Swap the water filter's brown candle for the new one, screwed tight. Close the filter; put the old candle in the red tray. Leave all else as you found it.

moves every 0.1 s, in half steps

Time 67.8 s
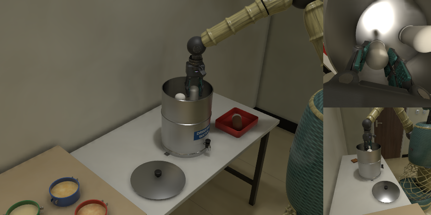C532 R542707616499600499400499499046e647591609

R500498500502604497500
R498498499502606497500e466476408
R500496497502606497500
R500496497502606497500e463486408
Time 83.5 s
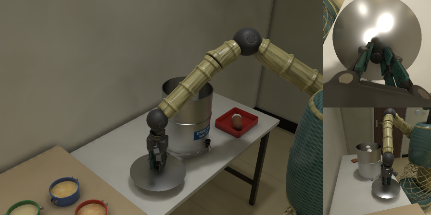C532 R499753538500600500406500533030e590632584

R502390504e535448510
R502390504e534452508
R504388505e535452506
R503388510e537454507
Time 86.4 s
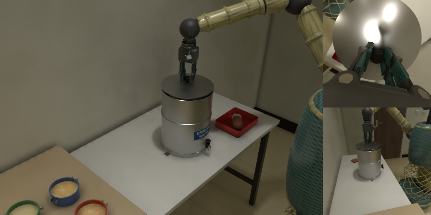C532 R533683607500600500406500534030e649602628

R501502498
R502504497
R502510497
R501512498
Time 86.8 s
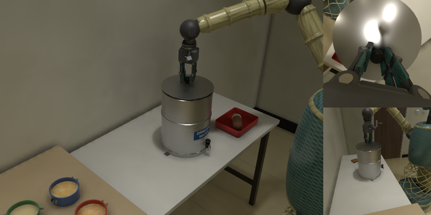C532 R534684607500600500406500534030e649603628

R500512500
R500506500
R501502498
hold
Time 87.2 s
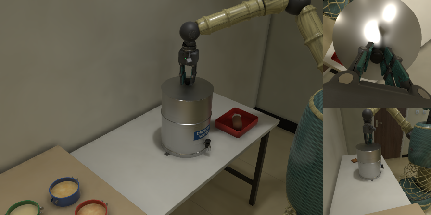C532 R534687607500600500406500534030e649603628

hold
hold
R498502499500500500522
hold
hold
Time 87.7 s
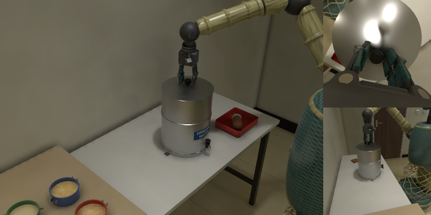C532 R534687607500600500406500534053e649603628

hold
R501482498500500500516e505502504
R500456500e508494499
R500428500500500500536e511484488
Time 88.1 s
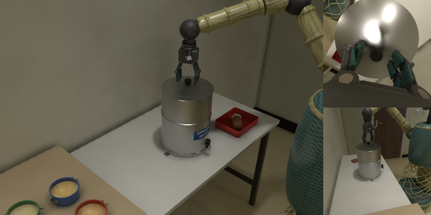C532 R534684607500600500406500534069e650603628

R500408497e513478482
R500410497500500500533e511480481
R500428500e506484485
R499456502
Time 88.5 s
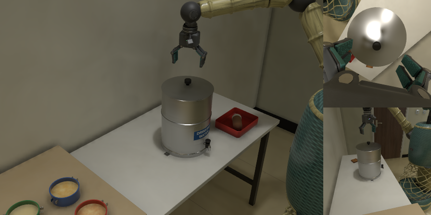C532 R534666607499600500406499534112e652598624

R500482500
hold
hold
hold
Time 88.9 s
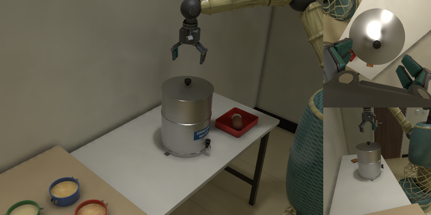C532 R534662607500600500406500534112e652598624

hold
hold
hold
hold
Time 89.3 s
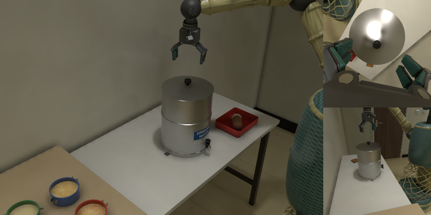C532 R534662607500600500406500534112e652598624

hold
hold
hold
hold
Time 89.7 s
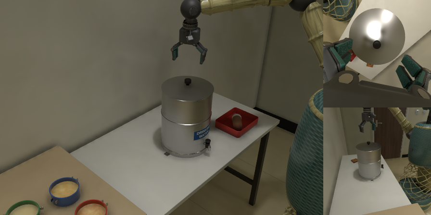C532 R534662607500600500406500534112e652598624

done
